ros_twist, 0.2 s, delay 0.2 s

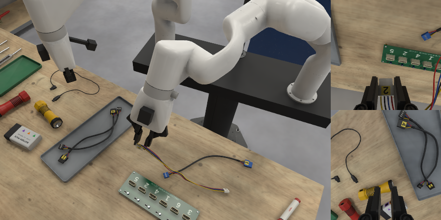R 579 -442 205, 0 0 -100, 67 75 0, 14. L 678 -131 154, 43 -12 -89, 2 99 -12, 22. Camera 1029 89 785, -58 -25 -78, -39 92 0

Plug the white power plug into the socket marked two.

right_twist: {linear: {x: 0.000, y: 0.000, z: 0.000}, angular: {x: 0.00, y: 0.00, z: 0.00}}
right_gripper: {position: 0.014}
left_twist: {linear: {x: 0.122, y: 0.062, z: -0.138}, angular: {x: 0.16, y: -0.21, z: -0.19}}
left_gripper: {position: 0.000}
